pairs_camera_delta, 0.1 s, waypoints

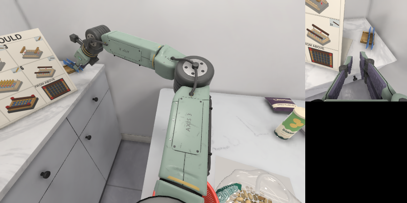R -352 -174 683, -66 22 71, 44 -66 61, 19. Base. Head 9 43. Camera 449, 0 -73 -68

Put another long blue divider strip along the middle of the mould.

position x=-28 y=-20 z=+43 rotation rx=+0.9 ry=+5.0 rz=+4.7 | base forward=-1 left=+0 turn_left=+0.0 | head pan=-0.2 tilt=+0.0
